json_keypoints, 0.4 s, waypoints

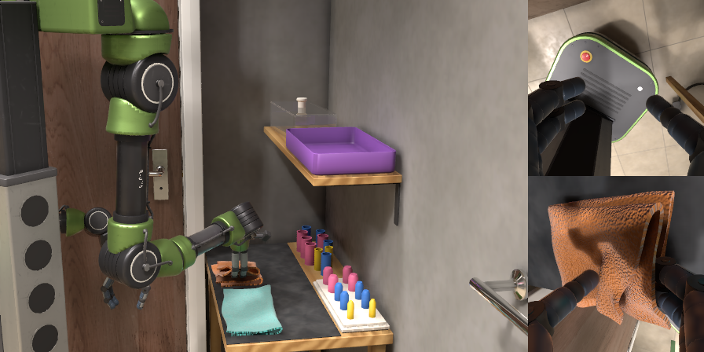R 481 -139 785, 26 28 -93, -63 -68 -38, 31, tips 0 -24 146, 12 23 147, -12 23 147. L 257 60 703, 0 0 -100, 45 -89 0, 56, tips 0 37 145, 12 -36 147, -12 -36 146. Base. Camera -868 -1265 1480, 77 59 -24, 61 -79 0
{"right": {"points": [450.7, -172.2, 896.0, 497.4, -121.6, 794.6, 465.6, -156.0, 775.4], "thumb": [0.0, -24.3, 145.6], "index": [11.5, 23.5, 146.9], "middle": [-11.5, 23.1, 146.6]}, "left": {"points": [257.1, 60.2, 822.9, 274.6, 26.5, 702.9, 240.4, 94.0, 702.9], "thumb": [0.0, 36.8, 145.3], "index": [11.5, -35.9, 146.7], "middle": [-11.5, -35.9, 146.4]}, "base": [0.0, 0.0, 0.000]}

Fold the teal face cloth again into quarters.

{"right": {"points": [457.2, -164.1, 903.3, 497.0, -121.5, 794.2, 457.9, -163.9, 779.6], "thumb": [0.0, -29.1, 145.7], "index": [11.5, 28.5, 146.9], "middle": [-11.5, 28.6, 146.6]}, "left": {"points": [257.4, 60.5, 822.8, 274.8, 26.8, 702.8, 240.6, 94.2, 702.8], "index": [11.5, -36.4, 146.8], "middle": [-11.5, -36.2, 146.4]}}
